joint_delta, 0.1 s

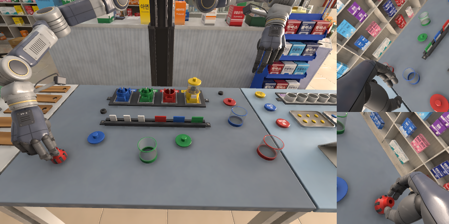R joints 37 76 -92 37 106 -47 -40, 688 -306 49, 0 1 -100, 87 49 1, 22, tips 15 29 124, 23 66 125, 6 66 125, -10 40 65, -21 39 59. L joints 96 97 -90 107 104 -52 -12, 425 373 203, 0 0 -100, -93 36 0, 26, tips 15 -26 124, 23 -67 125, 6 -68 126, -10 -40 66, -21 -39 60. Torso joints 567. Base. Camera 982 36 445, -77 1 -64, 0 100 2

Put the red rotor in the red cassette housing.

R500500500500500500500494t500502500i500496501m500497501r500501500l500501499 L500500500500500500500501t500500500i500500500m500501500r500500500l500500500 B500500500
